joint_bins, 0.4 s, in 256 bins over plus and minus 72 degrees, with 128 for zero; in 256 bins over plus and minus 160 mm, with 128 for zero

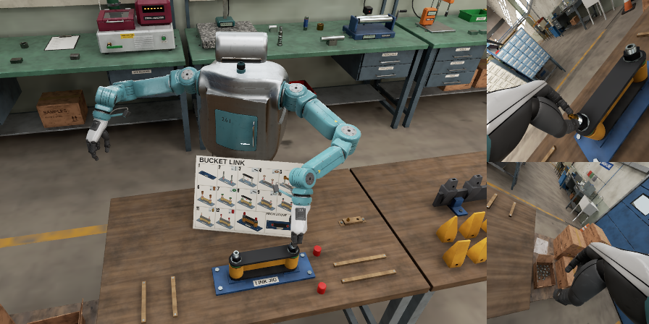R joints 63 70 -36 105 63 -82 33, 521 -424 272, 0 0 -100, 99 -14 0, 26, tips 15 19 124, 15 75 125, 6 44 74. L joints 84 55 -80 86 54 -64 54, 614 372 160, 0 -1 -100, -96 -28 1, 4, tips 17 -33 124, 16 -60 125, 7 -45 63. Torso joints 308. Base. Camera 1417 432 1118, -75 -23 -62, -31 95 2

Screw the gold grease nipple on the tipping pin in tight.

128 128 128 128 128 128 128 69 128 128 128 128 128 128 128 128 128 131 104 128 108 115 80 193 15 127 130 128 128 126 128 128 129 131 128 128 128 128
